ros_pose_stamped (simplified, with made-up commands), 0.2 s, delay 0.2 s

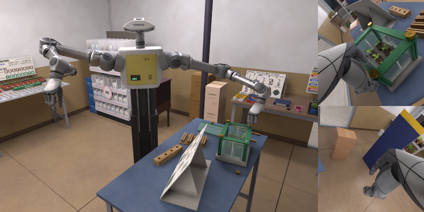R 522 -452 440, 0 0 -100, 98 -21 0, 21, tips 14 24 134, 17 77 136, 7 47 80, -11 43 71. L 362 728 183, -1 1 -100, -67 75 1, 24, tips 14 -23 133, 16 -80 136, 6 -47 80, -11 -43 71. Base. Camera 1614 -1 851, -93 7 -37, 9 100 -2
right_pose: {position: {x: 0.5220, y: -0.4520, z: 0.4401}, orientation: {x: 0.778, y: 0.628, z: 0.000, w: 0.002}}
right_gripper: {position: 0.0213}
right_thumb: {thumb_x: 0.0143, thumb_y: 0.0244, thumb_z: 0.1341}
right_index: {index_x: 0.0168, index_y: 0.0770, index_z: 0.1355}
right_middle: {middle_x: 0.0069, middle_y: 0.0468, middle_z: 0.0803}
right_ring: {ring_x: -0.0107, ring_y: 0.0434, ring_z: 0.0714}
left_pose: {position: {x: 0.3621, y: 0.7282, z: 0.1827}, orientation: {x: 0.357, y: -0.934, z: -0.005, w: 0.003}}
left_gripper: {position: 0.0240}
left_thumb: {thumb_x: 0.0141, thumb_y: -0.0231, thumb_z: 0.1333}
left_index: {index_x: 0.0164, index_y: -0.0798, index_z: 0.1365}
left_middle: {middle_x: 0.0063, middle_y: -0.0467, middle_z: 0.0799}
left_ring: {ring_x: -0.0110, ring_y: -0.0433, ring_z: 0.0712}
base: {forward: 0.0000, left: 0.0000, turn_left: 0.000}

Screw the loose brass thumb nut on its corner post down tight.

right_pose: {position: {x: 0.5207, y: -0.4521, z: 0.4407}, orientation: {x: 0.778, y: 0.628, z: 0.000, w: 0.002}}
right_gripper: {position: 0.0211}
right_thumb: {thumb_x: 0.0139, thumb_y: 0.0241, thumb_z: 0.1341}
right_index: {index_x: 0.0164, index_y: 0.0773, index_z: 0.1355}
right_middle: {middle_x: 0.0067, middle_y: 0.0469, middle_z: 0.0801}
left_pose: {position: {x: 0.3614, y: 0.7277, z: 0.1840}, orientation: {x: 0.599, y: -0.801, z: -0.004, w: -0.002}}
left_gripper: {position: 0.0221}
left_thumb: {thumb_x: 0.0147, thumb_y: -0.0241, thumb_z: 0.1334}
left_index: {index_x: 0.0163, index_y: -0.0797, index_z: 0.1369}
left_middle: {middle_x: 0.0063, middle_y: -0.0466, middle_z: 0.0801}
left_ring: {ring_x: -0.0110, ring_y: -0.0432, ring_z: 0.0715}
